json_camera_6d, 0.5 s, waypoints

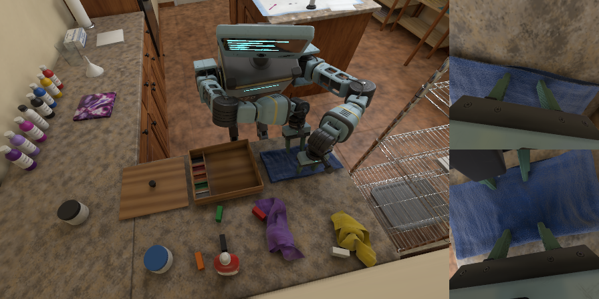R 325 -1 991, 12 83 55, -98 18 -6, 56. L 354 87 933, 5 57 82, -98 18 -6, 56. Base. Camera 1763, -5 -57 -82
{"right": {"position": [0.325, -0.001, 0.991], "rotation": [0.148, 0.530, -0.835, -0.982, 0.180, -0.060], "gripper": 0.056}, "left": {"position": [0.354, 0.087, 0.933], "rotation": [0.183, 0.803, -0.568, -0.982, 0.179, -0.062], "gripper": 0.056}, "base": [0.000, 0.000, 0.000]}

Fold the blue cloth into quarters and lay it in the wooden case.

{"right": {"position": [0.326, 0.004, 0.994], "rotation": [0.148, 0.530, -0.835, -0.982, 0.180, -0.060], "gripper": 0.056}, "left": {"position": [0.355, 0.090, 0.937], "rotation": [0.183, 0.803, -0.568, -0.982, 0.179, -0.063], "gripper": 0.056}, "base": [0.000, 0.000, 0.000]}
